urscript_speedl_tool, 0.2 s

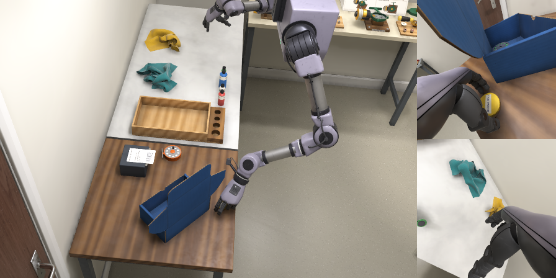R 129 1301 2000, 39 86 34, -92 36 16, 96, tips 15 -12 123, 26 105 124, 5 106 125, -16 106 122, -40 102 103. L 153 1544 1063, -15 98 9, 49 0 87, 65, tips 15 -6 124, 24 -86 125, 5 -86 125, -11 -40 66, -27 -37 59. Base. Camera 1562, 4 73 68, 100 -6 0

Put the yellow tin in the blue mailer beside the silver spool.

speedl(in_tool([0.000, 0.000, 0.000, 0.00, 0.00, 0.00]), a=5) # right
rq_move(0) # right
set_thumb([0.000, 0.000, 0.000]) # right
set_index([0.000, 0.000, 0.000]) # right
set_middle([0.000, 0.000, 0.000]) # right
set_ring([0.000, 0.000, 0.000]) # right
set_little([0.000, 0.000, 0.000]) # right
speedl(in_tool([0.000, 0.000, 0.000, 0.00, 0.00, 0.00]), a=5) # left
rq_move(103) # left
set_thumb([0.000, -0.013, 0.000]) # left
set_index([-0.002, 0.020, 0.000]) # left
set_middle([0.000, 0.021, 0.000]) # left
set_ring([0.000, 0.000, 0.000]) # left
set_little([0.000, 0.000, 0.000]) # left
set_base([0.000, 0.000, 0.00])
